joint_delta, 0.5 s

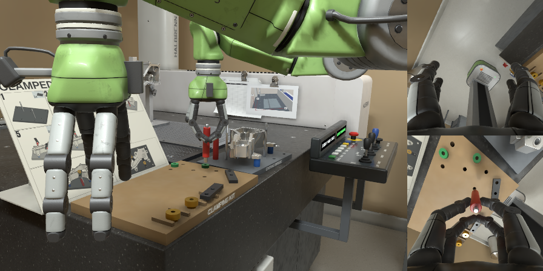R joints -12 -7 62 52 129 137 -69, 514 -106 981, 0 0 -100, -87 -49 0, 11, tips 19 -12 146, 18 15 146, -18 7 144, -18 -3 143. L joints 31 -26 85 52 123 143 -148, 415 397 1024, 0 0 -100, 49 -87 0, 126, tips 18 74 147, 18 -74 147, -18 -74 147, -18 74 147. Torso joints 823. Base. Camera 174 664 1157, 40 -89 -20, -91 -42 2

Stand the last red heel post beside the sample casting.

R601362687502420605308489t500523488i500468483m500476486r500524485 B500500500
